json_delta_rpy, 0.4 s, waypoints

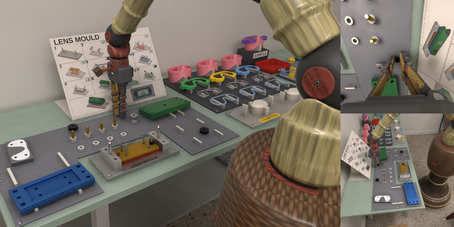R 658 -328 27, 0 0 -100, 86 -51 0, 16. Base. Camera 108 604 573, 32 -83 -46, -93 -38 4

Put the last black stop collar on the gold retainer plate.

{"arm": {"position": {"x": -62.4, "y": 121.5, "z": 54.0}, "rotation": {"roll": 0.1, "pitch": -0.1, "yaw": 3.1}, "grip": 0.05}, "base": {"forward": 0.1, "left": -0.1, "turn_left": 0.0}}
